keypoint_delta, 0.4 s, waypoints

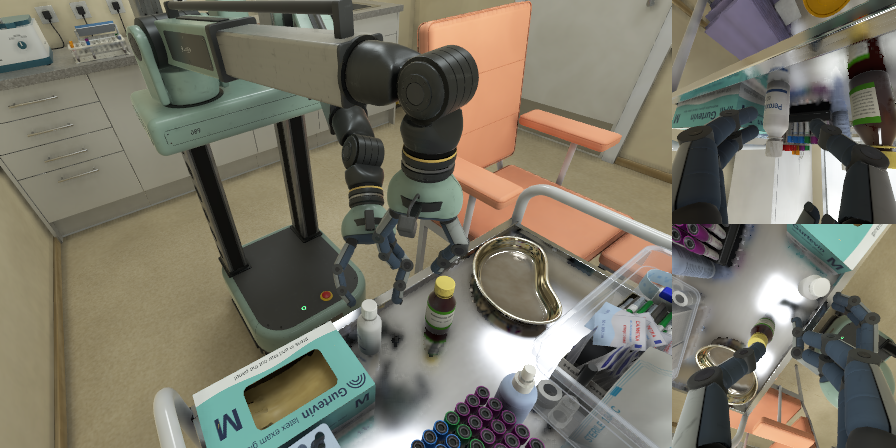R 92 363 358, 0 100 0, -92 0 39, 40, tips 0 -29 145, 12 29 146, -12 28 147. L 31 449 366, 1 63 -78, 100 1 3, 57, tips 0 37 145, 12 -36 146, -12 -36 146. Camera 1312, -4 63 78, 100 6 0

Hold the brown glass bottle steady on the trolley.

R500500500505500498496500502t500500500i500500500m500501500 L588481591481485481473486500t500500500i500500500m500500500
